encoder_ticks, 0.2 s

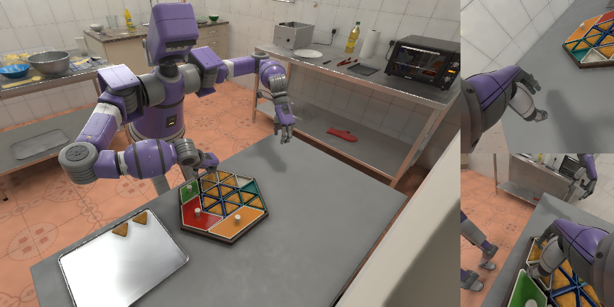R joints 101 49 -88 120 103 -56 -21, 349 -42 939, -22 0 -97, 3 100 0, 39, tips 15 9 124, 15 84 126, 6 44 74, -10 40 65. L joints 93 88 -66 126 78 -56 21, 439 300 1008, 0 0 -100, -94 35 0, 50, tips 15 -15 125, 24 -79 126, 7 -79 125, -10 -40 66. Torso joints 435. Base. Camera 948 -449 1602, -58 53 -62, 66 75 2
3203,2609,1051,3415,3216,1407,1810,39,15,9,124,15,84,126,6,44,74,-10,40,65,3109,3054,1292,3484,2936,1408,2285,50,15,-15,125,24,-79,126,7,-79,125,-10,-40,66,435,0,0,2048

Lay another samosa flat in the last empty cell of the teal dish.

3199,2728,1072,3472,3208,1421,1825,40,15,9,124,15,84,126,6,44,74,-10,40,65,3109,3053,1291,3484,2936,1408,2285,49,15,-14,125,24,-79,126,6,-79,125,-10,-40,66,435,0,0,2048
